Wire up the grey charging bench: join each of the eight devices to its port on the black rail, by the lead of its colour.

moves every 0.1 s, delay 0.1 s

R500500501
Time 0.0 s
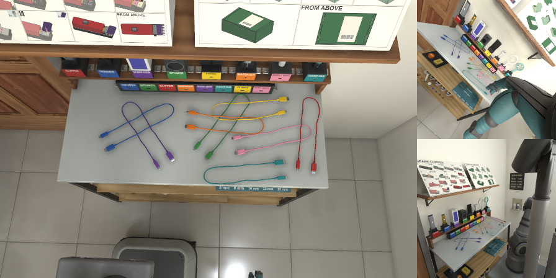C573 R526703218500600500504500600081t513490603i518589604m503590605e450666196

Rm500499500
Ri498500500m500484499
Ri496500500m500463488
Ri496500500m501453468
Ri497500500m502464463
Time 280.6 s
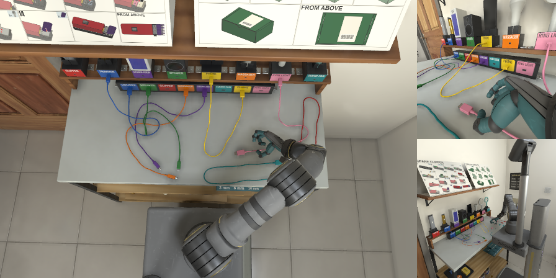C573 R540776328429568481473500596017t513518591i514560591m506536562e547684281

R480511494500506499500
R478513494500507499500
R481516495500507499500
R486517496499505500500
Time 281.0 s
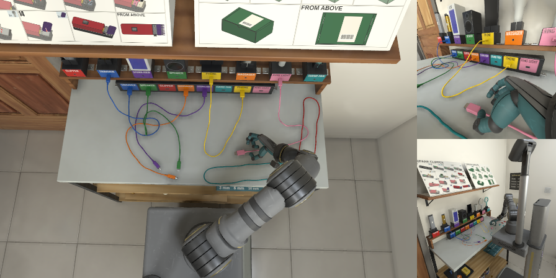C573 R532781326429569486481500598017t513518591i514560591m506536562e547682280

R491515498
R495512500
R497507500
R499503500
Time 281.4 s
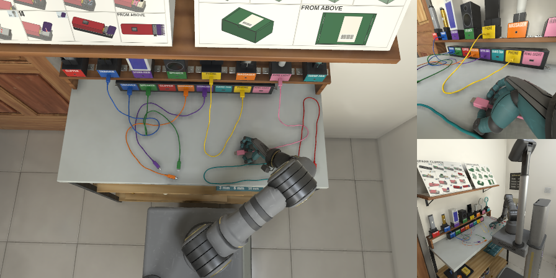C573 R529786325428568488484500599017t514518590i514560591m506536562e548685281

hold
R500502500500500500500
Ri500501501
Rt500505500i500496501
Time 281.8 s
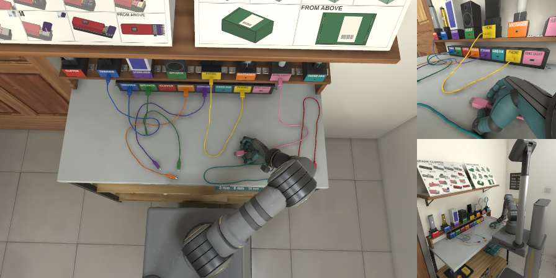C573 R529786325428569488484500599017t514518590i514560591m506536562e548685281

hold
Ri500496501
Ri500496501
Rt499502500i500496501
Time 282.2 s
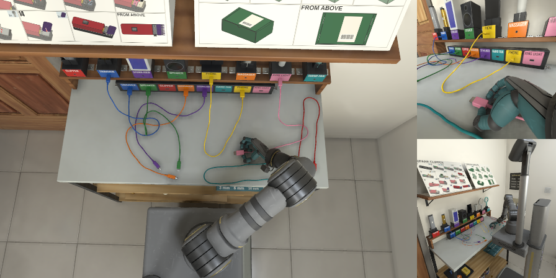C573 R529786326428569489484500599012t515522590i515557591m506536562e548685281

Ri500495500
Rt499498500i500495500
Ri500495500
Ri500496500
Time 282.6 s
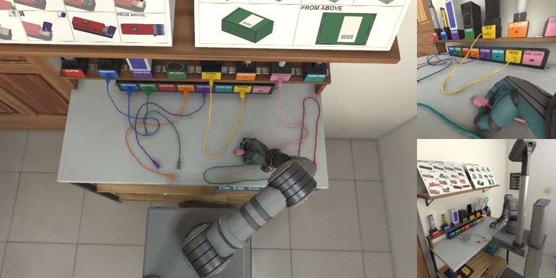C573 R529786326428569489484500599008t515523590i515552591m506536562e548685281

Rt500504499i501498499
Rt501512496i502492495m500500498
Rt501520491i503486490m500500497
Rt501520490i503484489
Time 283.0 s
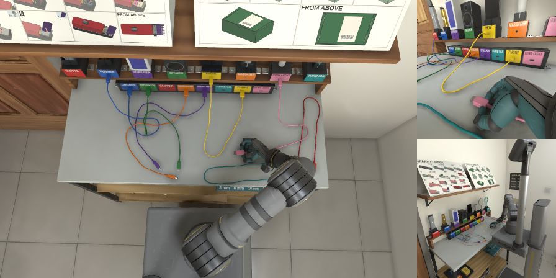C573 R529786325428569488484500599006t516524590i516550591m505537562e548685281

Rt501521489i503482488m500500497
Rm500500497
Ri504481487
Rt502521488m500500497
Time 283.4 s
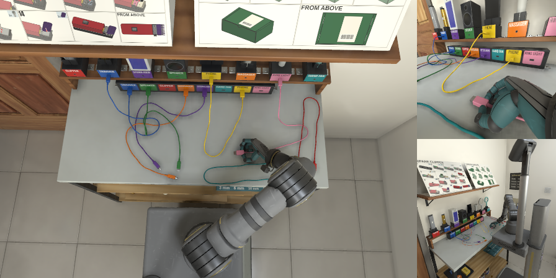C573 R529786325428569488484500599006t515525590i516550591m505537558e548685281

hold
R500494500
R500480501i504480487m500500498
R501467503500505500500t501519489i504481487m500500498
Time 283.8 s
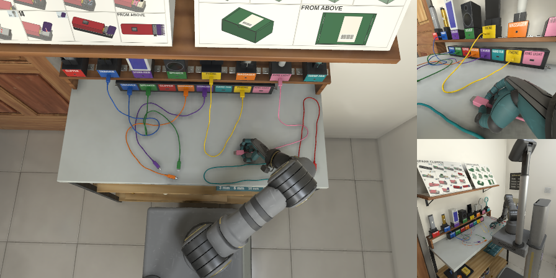C573 R529785325428569488484500599005t515526591i515551592m505537556e547683280

R502463506500513500500t501515492i503485490m500500498
R504467509500520500500t501510495i502489493m500500498e490468480
R506471513500523500500t501509496i502489494m500501498
R508476515500524500500i501489494m500501499
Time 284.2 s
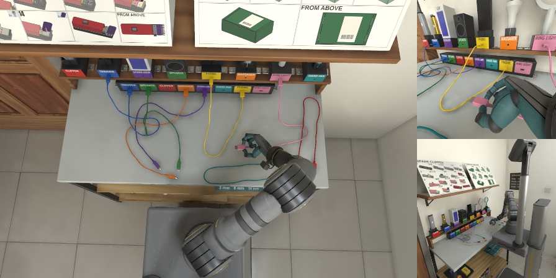C573 R530772328428569501502500600005t515526590i516551592m506537553e542670274

R508479517500524500500
R509483518500524501500
R510486519500524500500
R511489520500524500500
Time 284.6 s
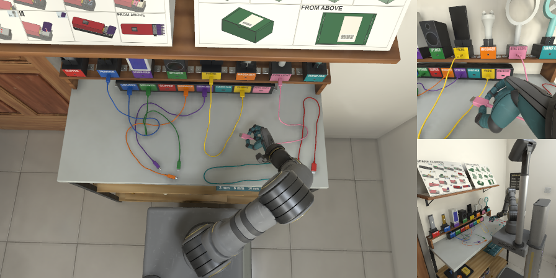C573 R534764336431569524533500594006t515525591i515550592m505538552e538664270

R512492520500524500500
R512495521501524500500
R512497521500524500500
R512500521500524500500t501512494i503488492
